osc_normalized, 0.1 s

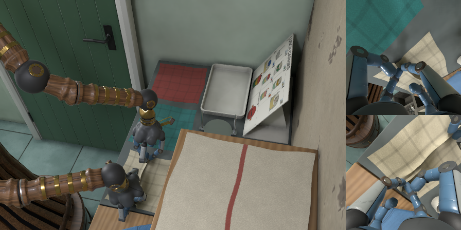R 670 -106 837, 4 25 -97, 99 -12 1, 0, tips 0 -4 175, 34 0 132, 0 15 178, -34 0 132. L 705 91 836, -3 -26 -97, 99 -12 0, 0, tips 0 4 175, 34 0 132, 0 -14 178, -34 0 132. Base. Camera 999 -806 2155, -13 65 -75, 99 13 -6

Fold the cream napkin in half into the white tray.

[-0.006, 0.000, 0.032, 0.000, 0.000, 0.000, 1.00, 0.000, 0.000, 0.000, 0.000, 0.000, 0.000, 0.000, 0.000, 0.000, 0.000, 0.000, 0.000, 0.001, 0.005, 0.026, 0.000, 0.000, 0.000, 1.00, 0.000, 0.000, 0.000, 0.000, 0.000, 0.000, 0.000, 0.000, 0.000, 0.000, 0.000, 0.000, 0.000, 0.000, 0.000]
